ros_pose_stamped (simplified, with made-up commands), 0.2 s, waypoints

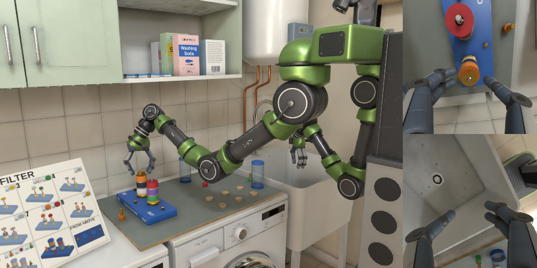R 443 -294 86, 0 0 -100, -87 49 0, 52, tips 0 -35 145, 12 34 147, -12 34 146. L 676 436 155, 0 0 -100, 24 97 0, 48, tips 0 33 146, 12 -32 147, -12 -32 146. Base. Camera -408 932 546, 78 -59 -21, -60 -80 -3
right_pose: {position: {x: 0.4432, y: -0.2944, z: 0.0856}, orientation: {x: 0.506, y: -0.863, z: 0.002, w: 0.002}}
right_gripper: {position: 0.0524}
right_thumb: {thumb_x: 0.0000, thumb_y: -0.0351, thumb_z: 0.1450}
right_index: {index_x: 0.0115, index_y: 0.0345, index_z: 0.1469}
right_middle: {middle_x: -0.0115, middle_y: 0.0343, middle_z: 0.1464}
left_pose: {position: {x: 0.6760, y: 0.4365, z: 0.1549}, orientation: {x: -0.123, y: -0.992, z: 0.001, w: 0.001}}
left_gripper: {position: 0.0483}
left_thumb: {thumb_x: 0.0000, thumb_y: 0.0332, thumb_z: 0.1456}
left_index: {index_x: 0.0115, index_y: -0.0323, index_z: 0.1467}
left_middle: {middle_x: -0.0115, middle_y: -0.0320, middle_z: 0.1465}
base: {forward: 0.0000, left: 0.0000, turn_left: 0.000}

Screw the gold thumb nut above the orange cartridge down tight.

right_pose: {position: {x: 0.4437, y: -0.2949, z: 0.0853}, orientation: {x: 0.506, y: -0.863, z: 0.002, w: 0.003}}
right_gripper: {position: 0.0522}
right_thumb: {thumb_x: 0.0000, thumb_y: -0.0353, thumb_z: 0.1450}
right_index: {index_x: 0.0115, index_y: 0.0353, index_z: 0.1469}
right_middle: {middle_x: -0.0115, middle_y: 0.0346, middle_z: 0.1465}
left_pose: {position: {x: 0.6760, y: 0.4365, z: 0.1529}, orientation: {x: 0.060, y: -0.998, z: 0.000, w: 0.000}}
left_gripper: {position: 0.0345}
left_thumb: {thumb_x: 0.0000, thumb_y: 0.0252, thumb_z: 0.1457}
left_index: {index_x: 0.0115, index_y: -0.0244, index_z: 0.1467}
left_middle: {middle_x: -0.0115, middle_y: -0.0240, middle_z: 0.1465}
base: {forward: -0.0001, left: 0.0002, turn_left: 0.000}
